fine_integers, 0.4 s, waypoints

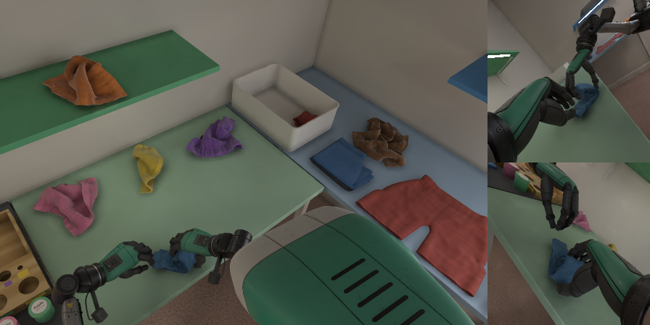R 467 -19 29, 23 13 -96, 86 43 27, 61, tips 15 9 125, 21 85 126, 4 85 125, -13 83 122, -27 84 109. L 500 85 65, 1 -57 -82, -3 82 -57, 5, tips 15 -37 124, 21 -57 125, 4 -57 126, -13 -57 122, -28 -60 109. Base. Camera 9 265 1015, 48 -50 -72, -65 -75 9
46715,-1948,2873,15644,25480,3589,6057,1519,943,12484,2098,8504,12572,391,8495,12541,-1267,8253,12168,-2743,8405,10914,50021,8501,6466,-541,29927,-9419,480,1500,-3712,12399,2142,-5681,12498,396,-5702,12558,-1263,-5732,12176,-2792,-5989,10877,0,0,0

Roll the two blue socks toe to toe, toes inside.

46663,-1955,2854,15549,25353,3736,4889,1519,1549,12487,2095,7863,12573,394,7684,12544,-1266,7509,12169,-2745,7658,10926,50026,8498,6469,-543,29931,-9421,465,1507,-3781,12436,2140,-5688,12498,398,-5695,12560,-1263,-5705,12178,-2788,-5996,10875,0,1,1
